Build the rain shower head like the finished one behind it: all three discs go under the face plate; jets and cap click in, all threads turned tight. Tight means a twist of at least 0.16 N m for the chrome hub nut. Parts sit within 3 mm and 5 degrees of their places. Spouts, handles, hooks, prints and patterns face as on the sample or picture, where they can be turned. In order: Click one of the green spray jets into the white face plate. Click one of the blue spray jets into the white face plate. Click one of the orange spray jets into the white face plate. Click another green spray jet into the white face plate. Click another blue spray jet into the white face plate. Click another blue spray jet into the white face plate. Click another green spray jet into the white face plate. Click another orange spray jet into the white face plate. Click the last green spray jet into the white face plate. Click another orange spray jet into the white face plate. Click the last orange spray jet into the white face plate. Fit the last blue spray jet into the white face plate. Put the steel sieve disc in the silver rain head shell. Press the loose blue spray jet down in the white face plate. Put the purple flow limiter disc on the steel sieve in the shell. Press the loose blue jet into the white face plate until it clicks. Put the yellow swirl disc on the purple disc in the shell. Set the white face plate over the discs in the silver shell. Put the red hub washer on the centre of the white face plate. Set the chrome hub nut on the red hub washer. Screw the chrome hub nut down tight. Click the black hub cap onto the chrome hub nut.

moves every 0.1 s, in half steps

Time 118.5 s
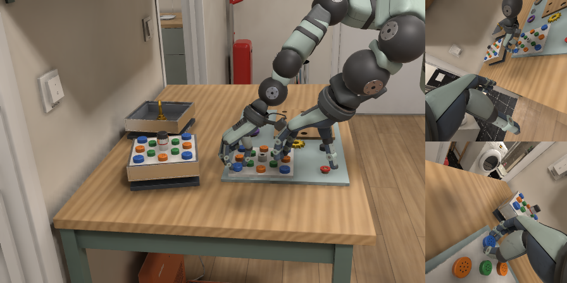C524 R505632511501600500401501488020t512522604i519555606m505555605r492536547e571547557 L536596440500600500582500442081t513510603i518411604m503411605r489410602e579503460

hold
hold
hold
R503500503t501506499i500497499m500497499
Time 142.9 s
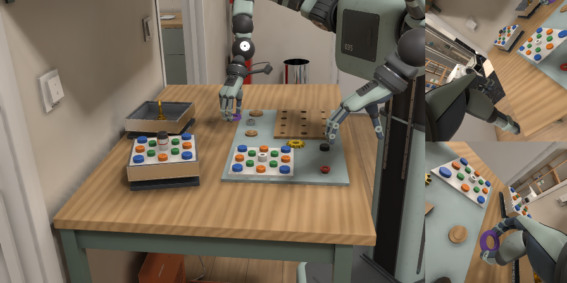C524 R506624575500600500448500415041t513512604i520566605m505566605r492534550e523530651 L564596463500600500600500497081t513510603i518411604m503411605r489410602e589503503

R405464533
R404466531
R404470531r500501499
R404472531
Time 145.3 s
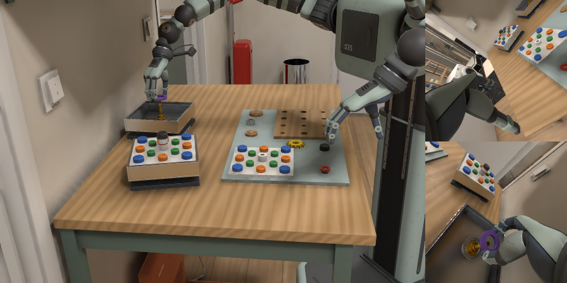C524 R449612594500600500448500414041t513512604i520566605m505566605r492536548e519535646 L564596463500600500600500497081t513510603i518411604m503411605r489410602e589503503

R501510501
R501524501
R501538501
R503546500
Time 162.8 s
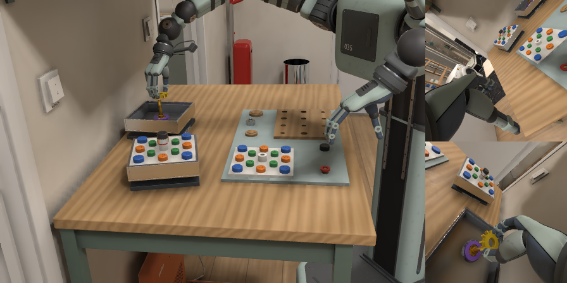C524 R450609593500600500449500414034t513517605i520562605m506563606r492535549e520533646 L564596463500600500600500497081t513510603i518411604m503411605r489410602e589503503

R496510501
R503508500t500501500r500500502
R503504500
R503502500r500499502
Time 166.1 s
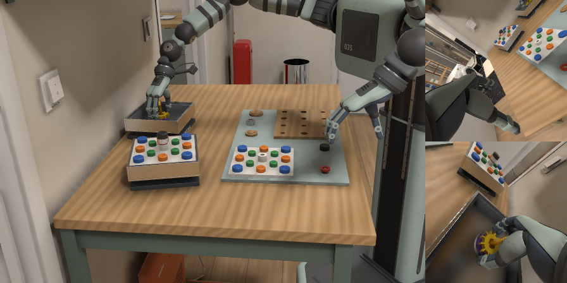C524 R450626594500600500449500414058t513503604i520574606m505574606r492534555e516543644 L564596463500600500600500497081t513510603i518411604m503411605r489410602e589503503

hold
R503478500e501498504
R503456500
R504446499
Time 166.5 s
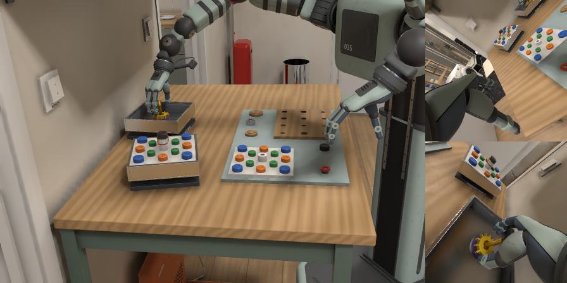C524 R450621594500600500449500414058t513504604i520574606m505574606r492534555e517541645 L564596463500600500600500497081t513510603i518411604m503411605r489410602e589503503

R510452493t500503501i500499500m500498500
R531470472500498500500t500506501i500496500m500495500
R554490452500496500500t500509500i500492500m500492500
R568502438t500510500i500490500m500490500
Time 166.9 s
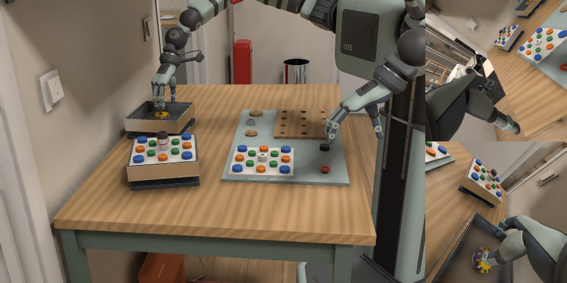C524 R458616586500600500450500413045t513511605i520568606m505568606r492534555e519535646 L564596463500600500600500497081t513510603i518411604m503411605r489410602e589503503

R573506432500498500500i500496500m500495500
R576506429500496500500t500503500i500496500m500495500
R576506429500496500500t500499500m500498500
R576510429500496500500t500504499i500495499m500496499
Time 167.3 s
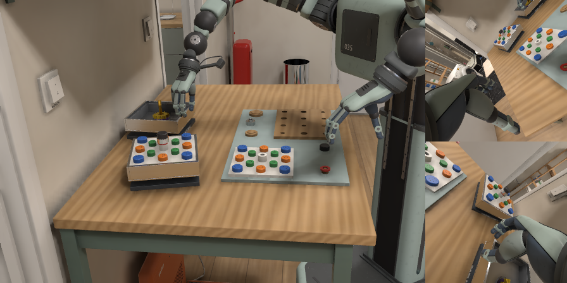C524 R474618571500600500452500412035t513515605i520563606m505562606r492534555e520531642 L564596463500600500600500497081t513510603i518411604m503411605r489410602e589503503

R575510431500496500500t500501500i500498500m500499500e493498465
R575510431500496500500t500503500i500498500m500498500
R573510432t499500500i500501500m500501500
R575510431500496500500t499500500
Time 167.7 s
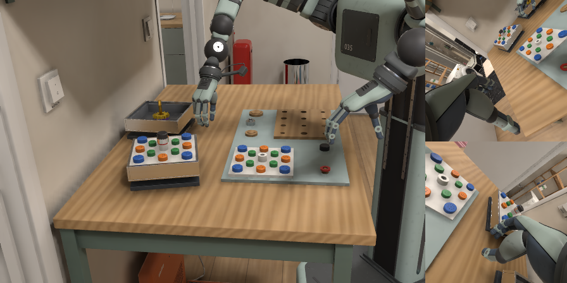C524 R489620555500600500454500411031t512517605i520561605m505561605r492534555e518530633 L564596463500600500600500497081t513510603i518411604m503411605r489410602e589503503

R575512431t500499500m500501500
R575512431500496500500
R573512432
R576514432500496500500e503510429
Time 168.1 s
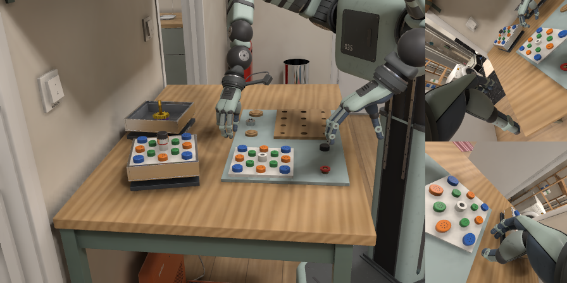C524 R505623540500600500457500410033t512517605i520562605m505562605r492534555e519529618 L564596463500600500600500497081t513510603i518411604m503411605r489410602e589503503

R575514433
R566512439500496500500
R558512448
R548514457
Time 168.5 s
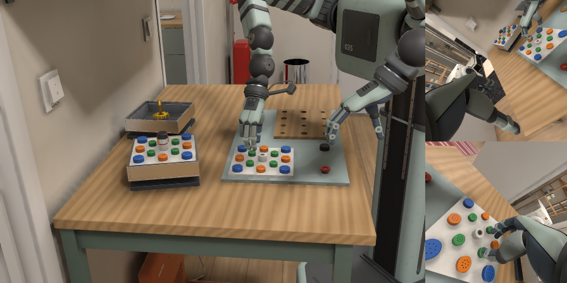C524 R519626526500600501459501409033t512517605i520562605m505562605r492534555e521531603 L564597463500600500600500497081t513510603i518411604m503411605r489410602e589503503

R537512469499498499500
R518510484
R506506497
hold
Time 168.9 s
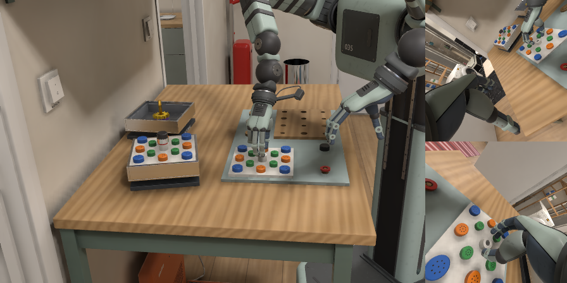C524 R523629523501600500459500409033t512517605i520562605m505562605r492534555e522533597 L564596463500600500600500497081t513510603i518411604m503411605r489410602e589503503

R500500503
hold
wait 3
R501498504
R500498506
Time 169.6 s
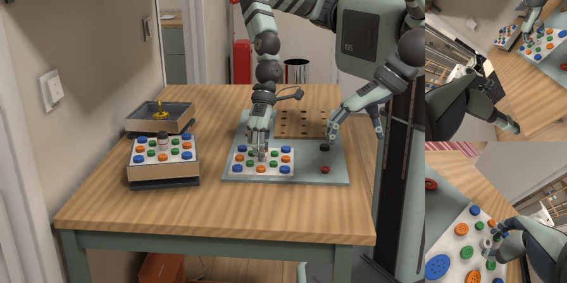C524 R523629523501600500460500409033t512517605i520562605m505562605r492534555e522533597 L564597463500600500600500497081t513510603i518411604m503411605r489410602e589503503

hold
hold
hold
R501510501
R499522501t500502500i500499500m500498500
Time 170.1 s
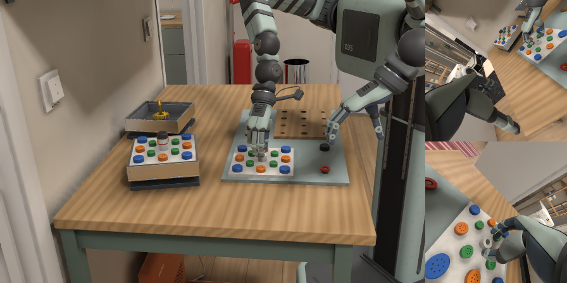C524 R523630523501600500460500409033t512517605i520562605m505562605r492534555e522534597 L564596463500600500600500497081t513510603i518411604m503411605r489410602e589503503

R499518501t500506500i500495500m500495500
R500510503i500492500m500495500
Rt500505500i500495500m500495500
Rt500505500i500495500m500495500
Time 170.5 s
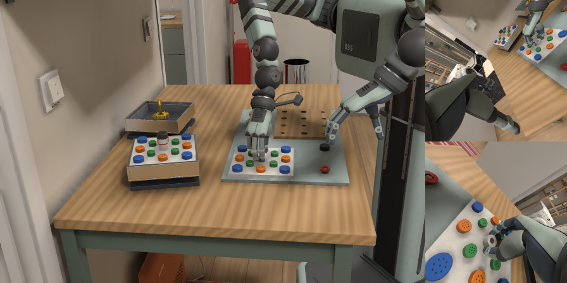C524 R522633523501600500460500409021t513522605i520556605m505557605r492534555e522536596 L564597463500600500600500497081t513510603i518411604m503411605r489410602e589503503

Rt500504500i499500500m500495500
Rt500503499i500498499m500499499
R500492503t501509497i499495499m500497498r500500498
R500482503t501514495i499492498m500494497
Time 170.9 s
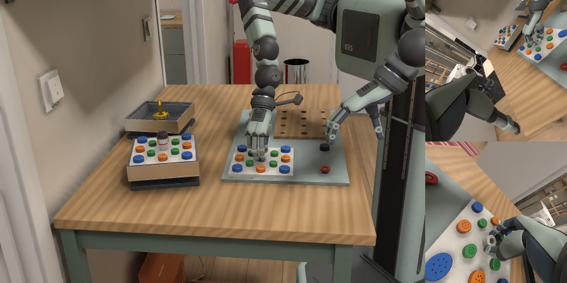C524 R522632523501600500460501409018t513525604i520555605m505555605r492534554e522535596 L564597463500600500600500497081t513510603i518411604m503411605r489410602e589503503

R500464503499502501500r500500497
R497448508t501514496i499491498m499492497
R480438523500502500500r500500498e500466540
R460440542500502500500r500500498
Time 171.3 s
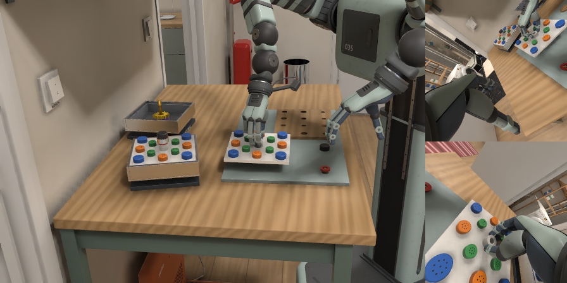C524 R520623525500600500458500409016t513525604i520554606m505554605r492534552e523529601 L564597463500600500600500497081t513510603i518411604m503411605r489410602e589503503

R442448561500502500500r500500498
R432456571500502500500
R428462572500502500500r500501498
R425468575500502500500
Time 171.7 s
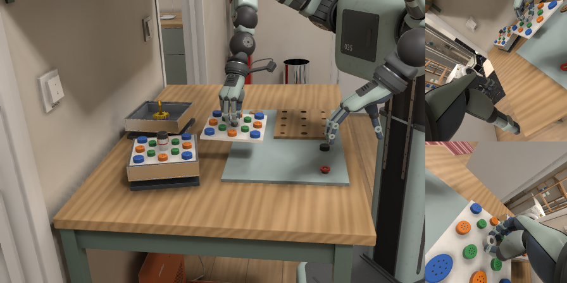C524 R506613539500600500457500410016t513525604i520554606m505554605r492534549e521524619 L564596463500600500600500497081t513510603i518411604m503411605r489410602e589503503

R425474575500502500500
R425476575500504500500r500501499e499508572
R425478575
R424480576500502500500
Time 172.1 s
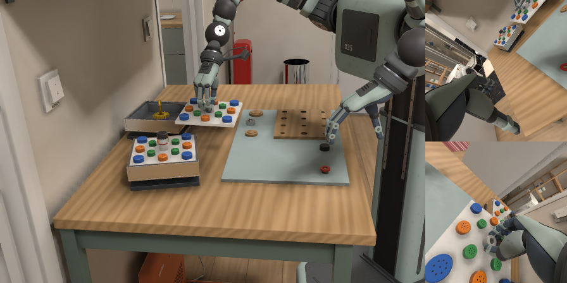C524 R487608558500600500455500411016t513525604i520554606m505554605r492535548e521524635 L564596463500600500600500497081t513510603i518411604m503411605r489410602e589503503

R424482576500502500500r500501499
R424484576
R425486575501502501500
R425486575501504501500
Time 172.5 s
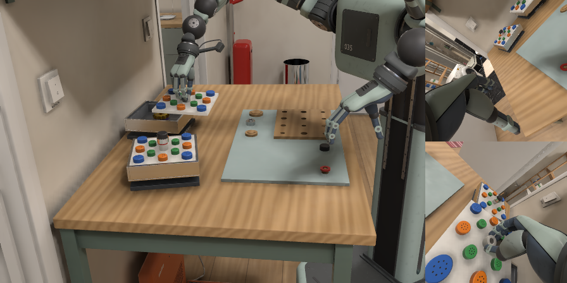C524 R470605574500600500454500411016t513525604i520554606m505554605r492536547e523526644 L564596463500600500600500497081t513510603i518411604m503411605r489410602e589503503

R427488574
R428492572500502500500
R438496562500502500500
R448498552
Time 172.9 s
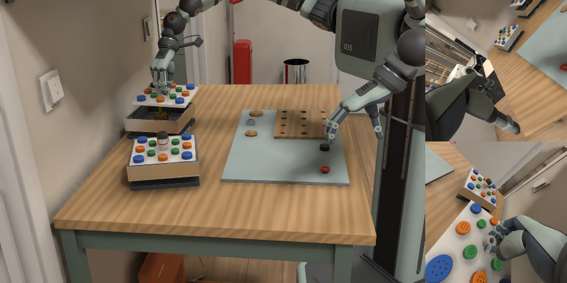C524 R455604589500600500452500412016t513525604i520554606m505554605r492536547e522530647 L564596463500600500600500497081t513510603i518411604m503411605r489410602e589503503

R459504541499502501500
R473508530
R489510517501502501500
R497508506501502501500
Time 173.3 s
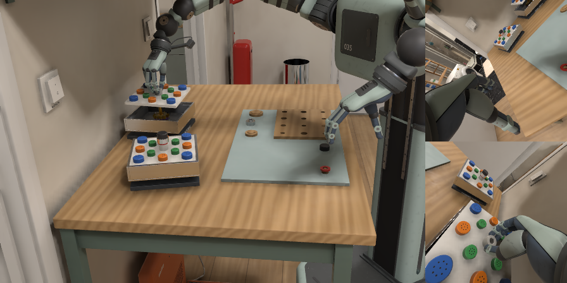C524 R449606595500600500452500413016t513525604i520554606m505554605r492536547e520533647 L564596463500600500600500497081t513510603i518411604m503411605r489410602e589503503

R503506500
R504502499
R504500499
hold
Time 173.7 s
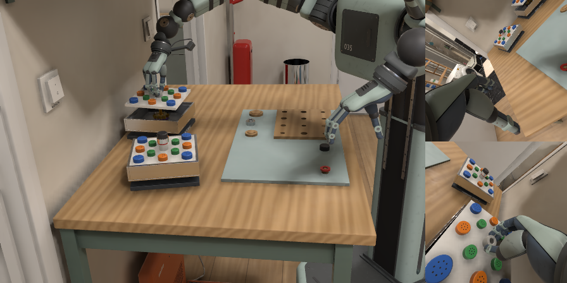C524 R449608595500600500451500413016t513525604i520554606m505554605r492536547e520534646 L564596463500600500600500497081t513510603i518411604m503411605r489410602e589503503

R503498500
hold
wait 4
R506494497t500514496i499492497m501494498
hold
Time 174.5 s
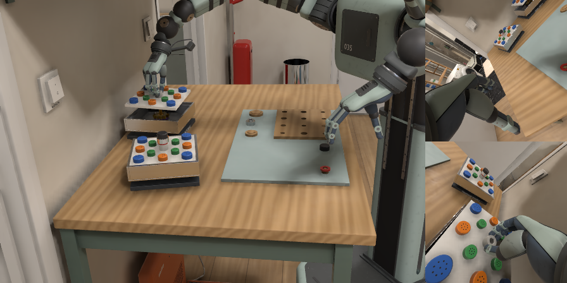C524 R449608595500600500451500413016t512525604i520554606m505554605r492536547e520534646 L564596463500600500600500497081t513510603i518411604m503411605r489410602e589503503

hold
hold
R501498501496504496500
R501500504490506493500
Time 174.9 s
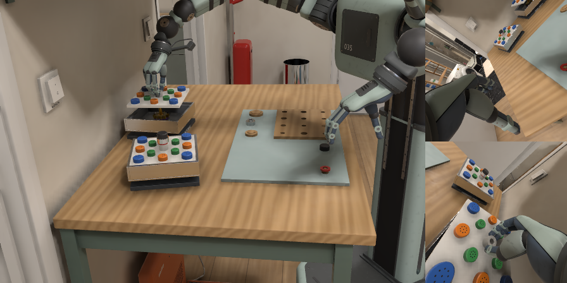C524 R449608594500600500451500413016t511525604i520553605m506554605r492536547e520534647 L564596463500600500600500497081t513510603i518411604m503411605r489410602e589503503

R501502504t503515496
R503502500
R504502499
R504504499
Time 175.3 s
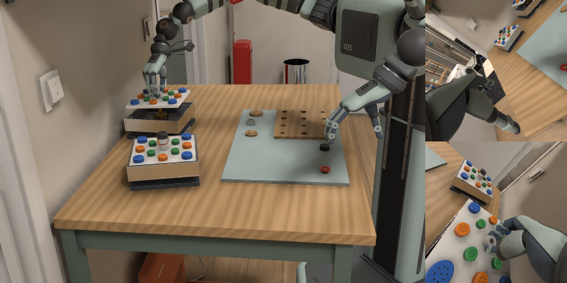C524 R449609595503600496449498414016t511525604i521553605m506554605r492536547e519536648 L564596463500600500600500497081t513510603i518411604m503411605r489410602e589503503

R504506499500502500500
R503504500
R503500500
R503498500t504515495
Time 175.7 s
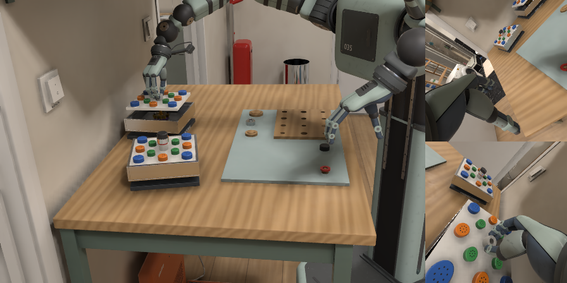C524 R449611595503600496448498415016t511525605i521553605m506554605r492536547e519536648 L564596463500600500600500497081t513510603i518411604m503411605r489410602e589503503

hold
hold
R504506499501502499500
R504518499503506500500
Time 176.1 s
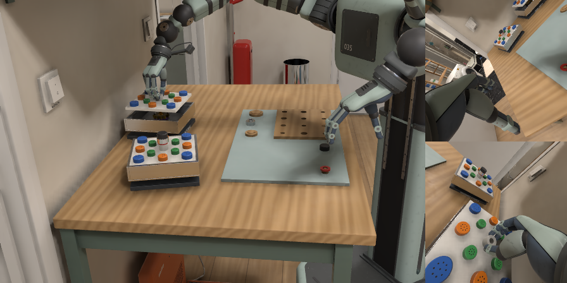C524 R449611595503600496447498415016t513525604i521554605m506554605r492536547e519537647 L564596463500600500600500497081t513510603i518411604m503411605r489410602e589503503

R503524500503510500500
R503520500503510500500e494514497
R504510499
R504504499
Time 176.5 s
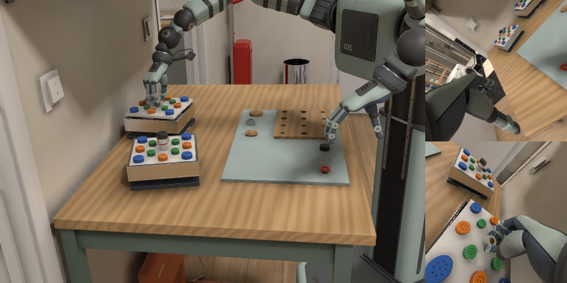C524 R449616595503600498442500418016t513525604i521554605m506554605r492536547e518539647 L564596463500600500600500497081t513510603i518411604m503411605r489410602e589503503

hold
hold
hold
R503494500500494503500
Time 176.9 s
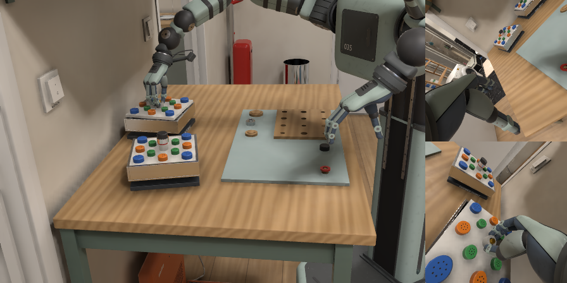C524 R449617595503600498443500418016t513525604i521554605m506554605r492536547e518539647 L564596463500600500600500497081t513510603i518411604m503411605r489410602e589503503

R503494500500488503500
hold
R503498500
hold
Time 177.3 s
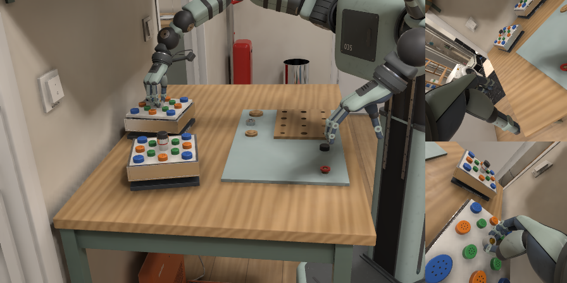C524 R449617595502600498447499415016t513525604i521554605m506554605r492536547e518539647 L564596463500600500600500497081t513510603i518411604m503411605r489410602e589503503

hold
hold
R503498500500498503500
R503500500
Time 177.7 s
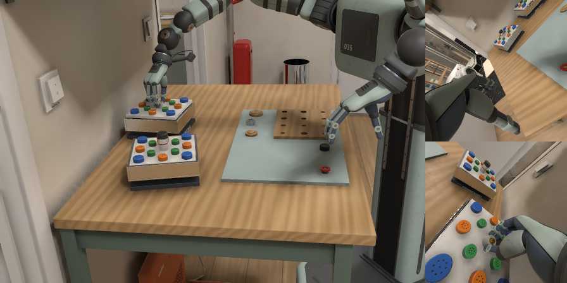C524 R449617595501600498448499415016t513525604i521554605m506554605r492536547e518539647 L564596463500600500600500497081t513510603i518411604m503411605r489410602e589503503

R503502500
R503502500500498500500
R503502500
R503504500
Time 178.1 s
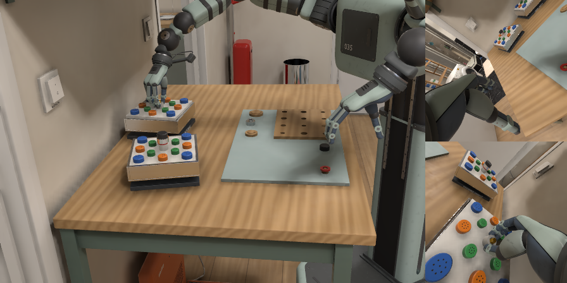C524 R449617595501600498448499414016t514525604i521554605m506554605r492536547e518540647 L564596463500600500600500497081t513510603i518411604m503411605r489410602e589503503

hold
R504504501
hold
Rt501514495i498492497
hold
R503498500
R504494501
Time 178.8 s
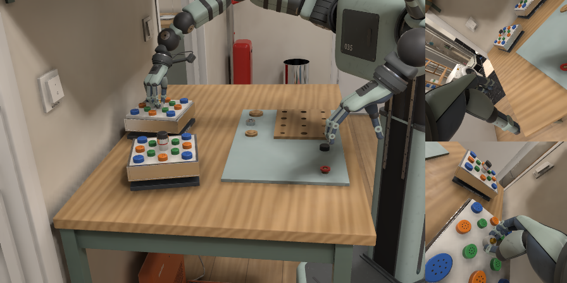C524 R449617595501600498448499414016t513525604i520554605m506554605r492536547e518540647 L564596463500600500600500497081t513510603i518411604m503411605r489410602e589503503

R504494501501498501500
R504492501
R503492500501498501500
R503494500
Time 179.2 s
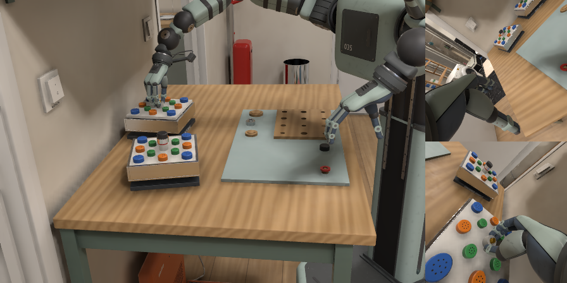C524 R449617595500600499450499414016t513525604i520554605m506554605r492536547e518539647 L564596463500600500600500497081t513510603i518411604m503411605r489410602e589503503

hold
hold
hold
R501498499499498501500
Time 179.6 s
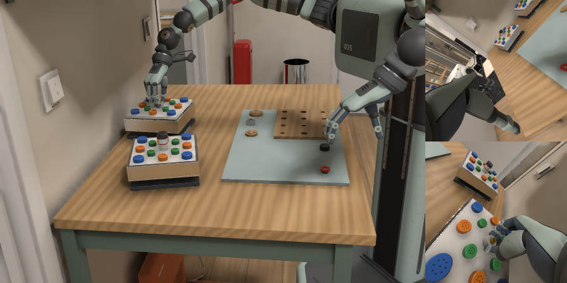C524 R449617595500600499450499413016t513525604i520554605m506554605r492536547e518539647 L564596463500600500600500497081t513510603i518411604m503411605r489410602e589503503

R503500497
R503502500
R503502500
R503504500
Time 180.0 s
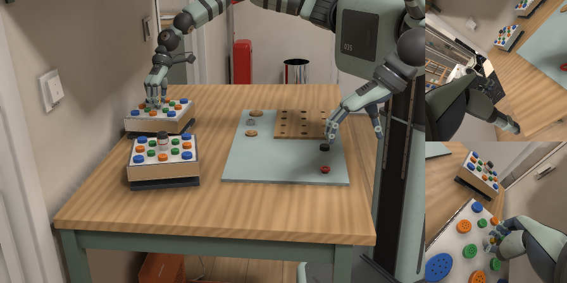C524 R449618595500600498451499413016t513525604i520554605m506554605r492536547e518540647 L564596463500600500600500497081t513510603i518411604m503411605r489410602e589503503

hold
hold
hold
R503498500
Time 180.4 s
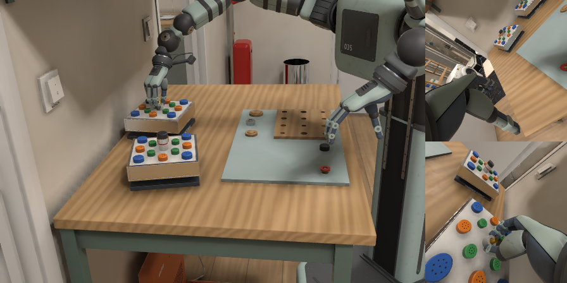C524 R449619595500600498451499413016t513525604i520554605m506554605r492536547e518540647 L564596463500600500600500497081t513510603i518411604m503411605r489410602e589503503

R503504500t500511497i499494498m499495498
Rt500504499i500498499m500498499
Rt500499500i500501500m500501500
hold
Rt500499500i500501500m500501500
Ri500501500m500501500
Rt500497500i500503500m500503500
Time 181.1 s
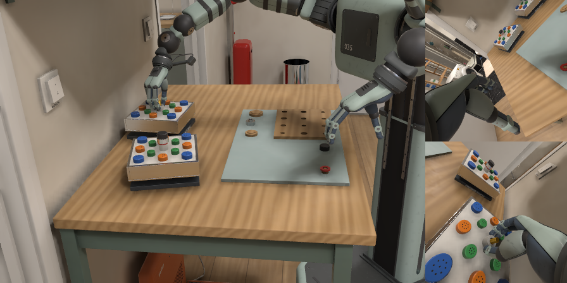C524 R449619595500600498451499413021t513523604i520556605m506556605r492536547e517541646 L564596463500600500600500497081t513510603i518411604m503411605r489410602e589503503

Rt500494500i500505500m500506500r500499502
Rt500495500r500499504
Ri500503500r500499504
R503496500r500499505
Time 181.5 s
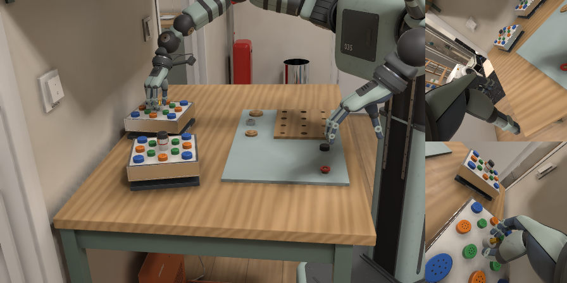C524 R449619595500600498451499413030t513518604i520560605m506561605r492535550e517541646 L564596463500600500600500497081t513510603i518411604m503411605r489410602e589503503

R503484500r500499504
R506470500r500499504
R513464493
R524468484500498500500t500499500i500501500
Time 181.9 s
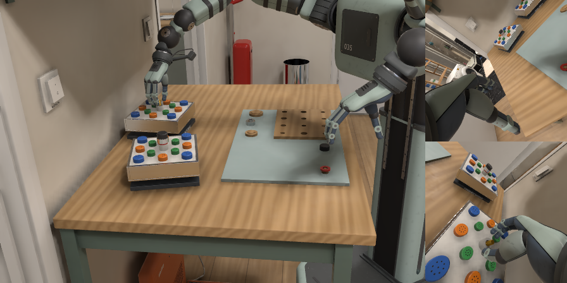C524 R449615594500600498451499413032t513517604i520561605m506562605r492534555e519538647 L564596463500600500600500497081t513510603i518411604m503411605r489410602e589503503

R544482467500496500500
R564496453500496500500
R576504440501496501500e506486500
R582506438501494501500e503490494
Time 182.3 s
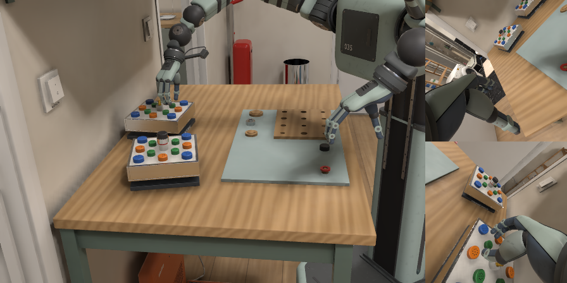C524 R462613584500600499453499412033t513517604i520562605m506562605r492534556e521533648 L564596463500600500600500497081t513510603i518411604m503411605r489410602e589503503

R585508435500494500500e500490489
R585510435500496500500e497490480
R585510435500496500500e494492472
R585510435501494499500
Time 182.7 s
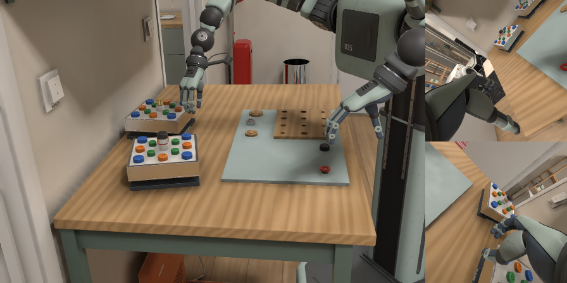C524 R480615570499600499456499410033t513516604i520562605m506562605r492534556e521531645 L564596463500600500600500497081t513510603i518411604m503411605r489410602e589503503

R583510436
R583512436500496500500
R585512435499494499500
R585512435499494499500
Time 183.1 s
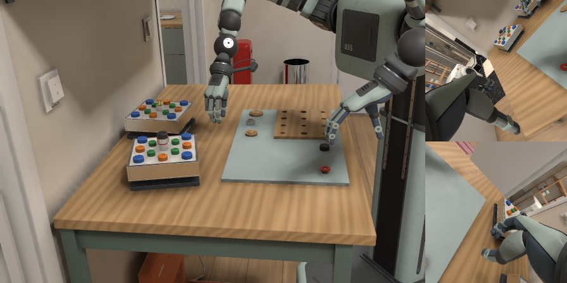C524 R498618555500600500460500408033t513516604i520562605m506562605r492534556e519528635 L564596463500600500600500497081t513510603i518411604m503411605r489410602e589503503

R583512436500496500500
R583510436500496500500e497502426
R583510436500494500500
R582512438500494500500
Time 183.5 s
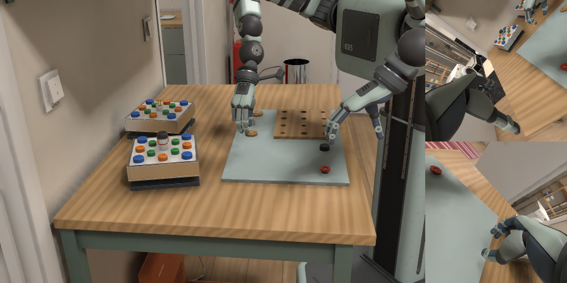C524 R516621541500600500463500407033t513516604i520562605m506562605r492534556e519528619 L564596463500600500600500497081t513510603i518411604m503411605r489410602e589503503

R583514436499496501500
R583514436499496501500
R583512436500494500500
R582512438e530516414
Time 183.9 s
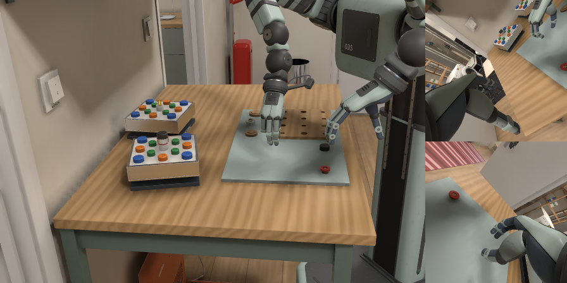C524 R534624527500600500467500406033t513516604i520562605m506562605r492534556e524528599 L564597463500600500600500497081t513510603i518411604m503411605r489410602e589503503

R582514438500496500500
R581516439500494500500
R573514446
R564512453500496500500
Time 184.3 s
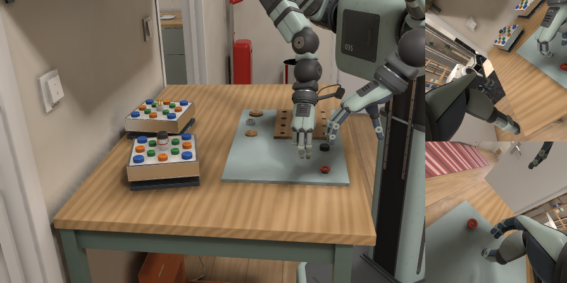C524 R549627514500600500470500405033t513516604i520562605m506562605r492534556e533532581 L564597463500600500600500497081t513510603i518411604m503411605r489410602e589503503

R554512460499496501500
R541512470499496501500e514532469
R523510486e496534487
R506506497e490524499
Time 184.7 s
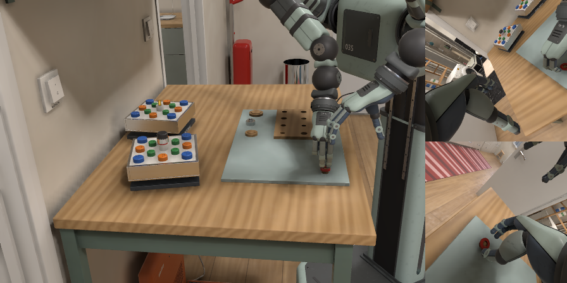C524 R560630506500600500472500404033t513516604i520562605m506562605r492534556e537537574 L564596463500600500600500497081t513510603i518411604m503411605r489410602e589503503

R500502503
hold
hold
hold
